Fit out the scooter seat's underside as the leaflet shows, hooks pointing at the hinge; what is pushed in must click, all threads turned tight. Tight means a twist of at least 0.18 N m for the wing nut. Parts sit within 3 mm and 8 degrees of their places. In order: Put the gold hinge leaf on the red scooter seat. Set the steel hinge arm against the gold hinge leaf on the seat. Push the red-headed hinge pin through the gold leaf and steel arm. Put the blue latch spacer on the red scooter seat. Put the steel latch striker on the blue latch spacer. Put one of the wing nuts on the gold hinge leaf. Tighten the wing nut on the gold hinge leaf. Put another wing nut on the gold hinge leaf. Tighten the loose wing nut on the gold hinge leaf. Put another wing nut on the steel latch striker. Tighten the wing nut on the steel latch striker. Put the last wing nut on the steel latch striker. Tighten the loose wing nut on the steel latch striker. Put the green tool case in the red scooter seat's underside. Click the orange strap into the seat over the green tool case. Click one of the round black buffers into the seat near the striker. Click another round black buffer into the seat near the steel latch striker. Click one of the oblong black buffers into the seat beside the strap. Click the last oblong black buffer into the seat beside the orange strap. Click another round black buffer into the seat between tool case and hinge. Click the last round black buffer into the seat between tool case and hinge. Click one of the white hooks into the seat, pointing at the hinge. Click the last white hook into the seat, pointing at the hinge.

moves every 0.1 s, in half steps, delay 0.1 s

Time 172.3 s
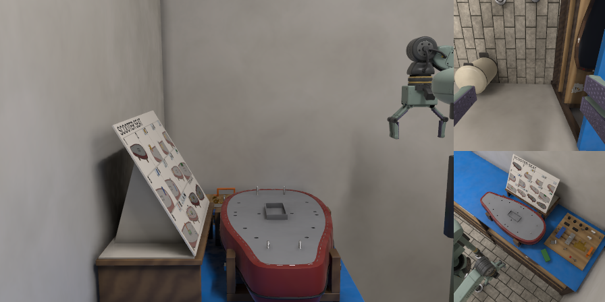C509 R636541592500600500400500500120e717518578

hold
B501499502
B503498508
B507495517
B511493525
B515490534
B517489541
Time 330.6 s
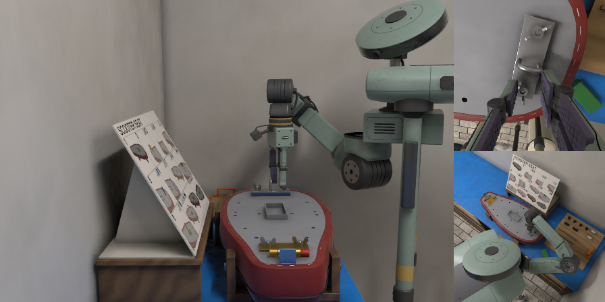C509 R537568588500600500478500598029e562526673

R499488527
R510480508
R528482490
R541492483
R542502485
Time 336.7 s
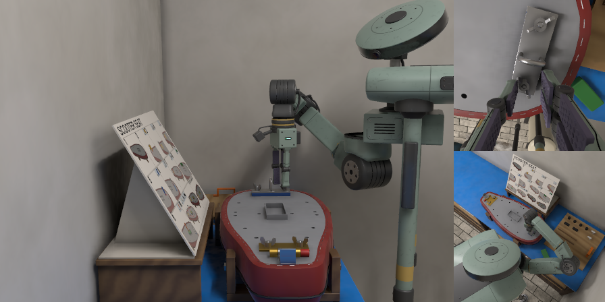C509 R539569588500600500478500598029e564524673

R485498537
R499488527
R510480508
R528480488
R543490482
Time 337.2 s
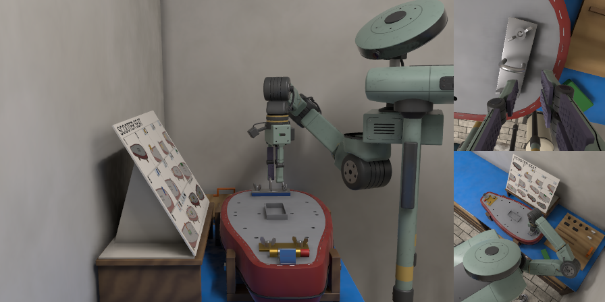C509 R537566592500600499478501598029e567527675

R543502484
R530510490
R514516492
R500518494
R483512490
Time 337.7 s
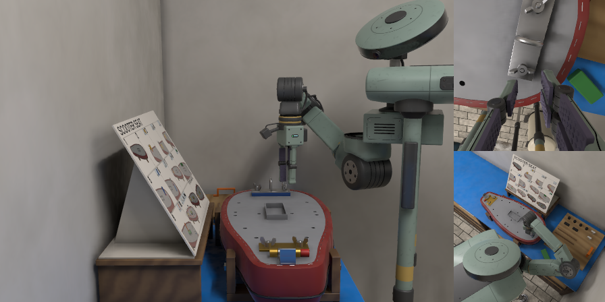C509 R545568589500600500478500598029e568524675

R470506489
R461500494e477504490
R456500505
R467500525
R485498537
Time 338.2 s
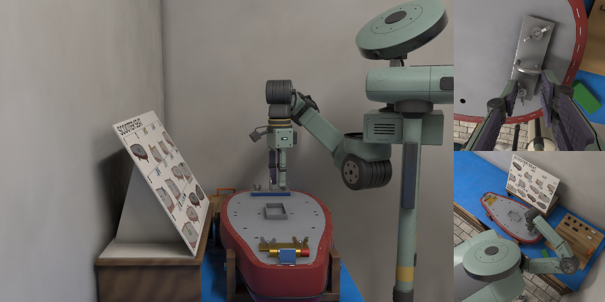C509 R537569588500600500478500598029e564525673

R499488527
R510480508
R528482488
R543490482
R543502484
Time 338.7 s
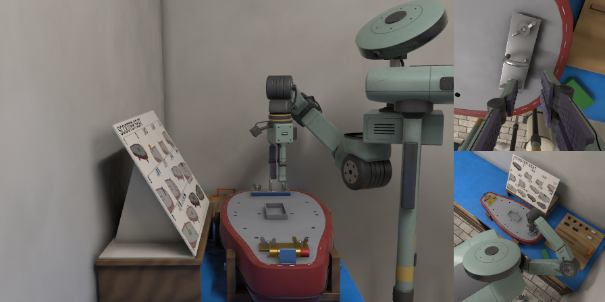C509 R539566591500600500478500598029e567526675

R532510489
R515516494
R500518494
R483514490
R470506487
